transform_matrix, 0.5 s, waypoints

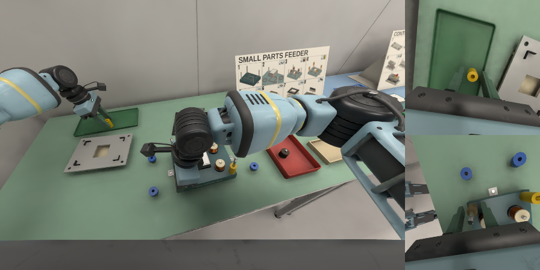R 353 69 937, -6 25 -97, 97 25 1, 38. L 633 416 914, 7 -23 -97, -97 -25 -1, 39. Base. Head 0 49. Camera 180 0 1338, 66 0 -75, 0 -100 0
right matrix: -0.245 0.968 -0.058 0.353 0.936 0.251 0.245 0.069 0.252 0.005 -0.968 0.937; gripper: 0.038
left matrix: 0.246 -0.967 0.067 0.633 -0.938 -0.255 -0.235 0.416 0.244 -0.005 -0.970 0.914; gripper: 0.039
base: 0.000 0.000 0.000
head: -0.001 0.849

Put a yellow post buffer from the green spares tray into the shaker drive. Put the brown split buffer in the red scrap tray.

right matrix: -0.245 0.968 -0.056 0.352 0.936 0.251 0.246 0.068 0.252 0.007 -0.968 0.937; gripper: 0.000
left matrix: 0.246 -0.967 0.070 0.633 -0.938 -0.255 -0.235 0.415 0.245 -0.008 -0.969 0.914; gripper: 0.000
